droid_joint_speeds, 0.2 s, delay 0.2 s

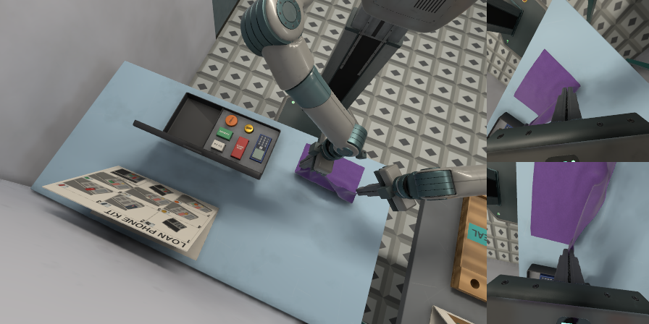R joints 92 10 -126 95 -94 65 -9, 564 -67 82, 2 -20 -98, 99 10 0, 2. L joints 67 39 -89 100 -101 70 -160, 573 151 81, -4 -22 -97, 65 74 -20, 2. Torso joints 822. Base. Camera 905 -177 903, -30 -10 -95, -41 91 3

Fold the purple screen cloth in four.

[-0.19, 0.10, -0.07, 0.32, -0.45, -0.17, 0.41, 1.00, -0.13, -0.03, -0.22, 0.28, -0.42, 0.04, -0.01, 1.00, 0.000, 0.000, 0.000, 0.00]
